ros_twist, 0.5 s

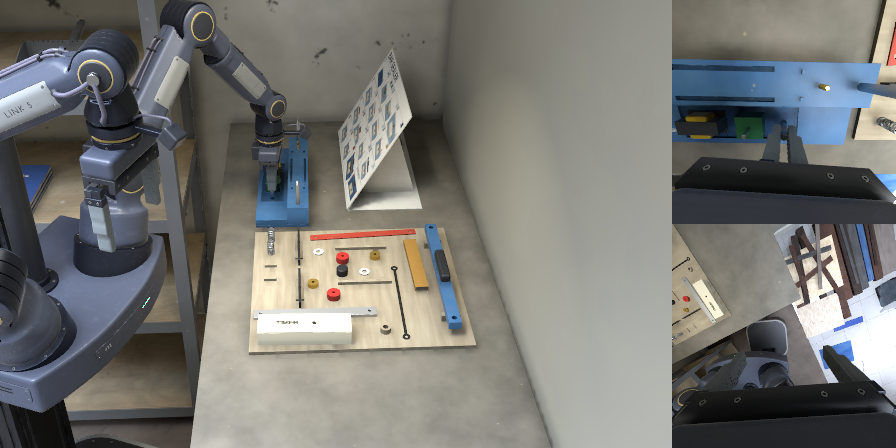R 380 -230 520, 0 0 -100, 0 -100 0, 110. L 229 601 63, 0 0 -100, 29 -96 0, 9. Base. Camera 934 -1013 1138, -26 78 -56, 95 32 0

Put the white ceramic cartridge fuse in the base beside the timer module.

right_twist: {linear: {x: 0.000, y: 0.000, z: 0.000}, angular: {x: 0.00, y: 0.00, z: 0.00}}
right_gripper: {position: 0.110}
left_twist: {linear: {x: 0.000, y: 0.001, z: -0.017}, angular: {x: 0.00, y: 0.00, z: 0.00}}
left_gripper: {position: 0.005}
cmd_vel: {linear: {x: 0.000, y: 0.000}, angular: {z: 0.000}}
